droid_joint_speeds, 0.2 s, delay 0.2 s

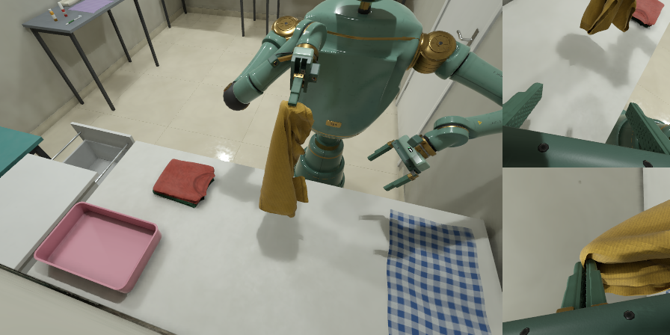R joints 73 21 -42 135 127 160 71, 473 -121 567, 94 3 -33, -33 -2 -94, 3. L joints 61 70 -68 130 96 -54 6, 395 166 304, 30 -62 -72, -90 -43 0, 110. Torso joints 443. Base. Camera 993 -38 964, -58 -23 -78, -32 95 -3

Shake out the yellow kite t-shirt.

[0.02, 0.00, -0.02, 0.00, -0.01, 0.01, 0.00, 0.98, 0.00, 0.01, 0.00, 0.00, 0.01, 0.01, -0.02, 0.00, 0.000, 0.000, 0.000, 0.00]
